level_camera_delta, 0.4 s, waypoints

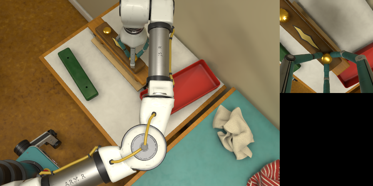R 6 882 438, 0 100 0, 84 0 -54, 23, tips 0 -17 199, 16 9 199, -15 10 199. Camera 1018, 3 94 33, 100 -3 0

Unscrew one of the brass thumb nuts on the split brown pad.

R501500500500377500486t500512496i483492494m518490493
